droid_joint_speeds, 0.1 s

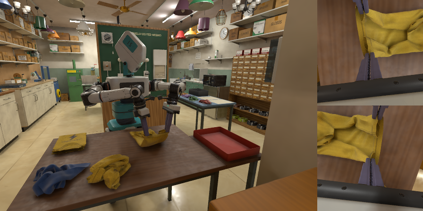R joints 87 22 -77 73 -90 91 -35, 555 -76 927, 2 19 -98, 100 -7 1, 3. L joints 95 18 -90 66 101 -85 -45, 565 61 927, 0 -19 -98, -100 6 -1, 4. Torso joints 314. Base. Camera 1329 -437 1306, -84 48 -24, 50 87 0

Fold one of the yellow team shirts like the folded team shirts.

[0.12, 0.16, 0.09, 0.49, 0.13, 0.16, 0.36, 1.00, 0.22, 0.25, 0.02, 0.56, 0.14, -0.09, 0.34, 1.00, -0.023, 0.000, 0.000, 0.00]
